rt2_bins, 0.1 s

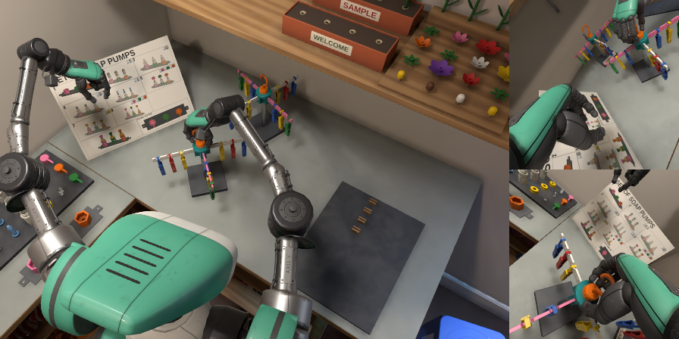R 584 185 207, -1 1 -100, 21 98 0, 35, tips 15 21 124, 22 72 125, 4 72 125, -13 73 122, -28 74 110. L 576 499 291, 0 0 -100, -71 71 -1, 9, tips 15 -30 124, 15 -65 126, 7 -43 74, -10 -41 66, -22 -39 60. Base. Camera -103 -246 1181, 54 20 -82, 35 -94 0

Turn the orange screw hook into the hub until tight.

0 128 128 128 128 128 128 161 128 128 128 128 128 128 128 128 128 128 128 128 128 128 128 128 128 128 128 128 128 230 128 128 128 128 128 128 128 128 128 128 128 128 128 128 128 128 128 128
